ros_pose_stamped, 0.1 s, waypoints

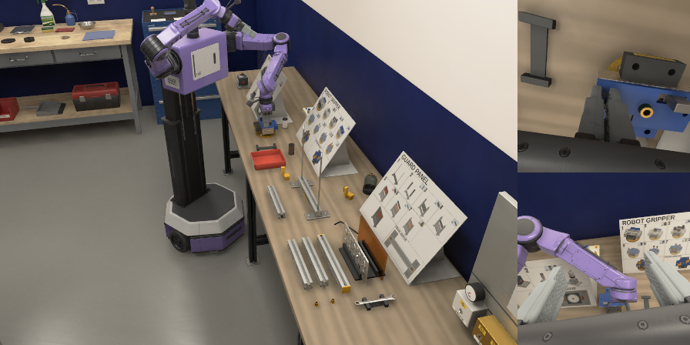R 388 48 560, 47 67 -57, 82 -57 0, 94. L 448 85 84, 0 0 -100, -75 66 0, 8. Base. Camera 1741 -1558 1138, -53 65 -54, 78 63 -2
right_pose: {position: {x: 0.3884, y: 0.0482, z: 0.5600}, orientation: {x: -0.787, y: -0.409, z: -0.410, w: 0.214}}
right_gripper: {position: 0.0940}
left_pose: {position: {x: 0.4476, y: 0.0853, z: 0.0836}, orientation: {x: -0.415, y: 0.910, z: 0.000, w: 0.000}}
left_gripper: {position: 0.0084}
base: {forward: 0.0000, left: 0.0000, turn_left: 0.000}

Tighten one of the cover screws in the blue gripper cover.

right_pose: {position: {x: 0.3890, y: 0.0487, z: 0.5601}, orientation: {x: -0.788, y: -0.406, z: -0.410, w: 0.213}}
left_pose: {position: {x: 0.4448, y: 0.0882, z: 0.0836}, orientation: {x: -0.231, y: 0.973, z: 0.000, w: 0.000}}
left_gripper: {position: 0.0004}
base: {forward: -0.0002, left: 0.0000, turn_left: 0.000}
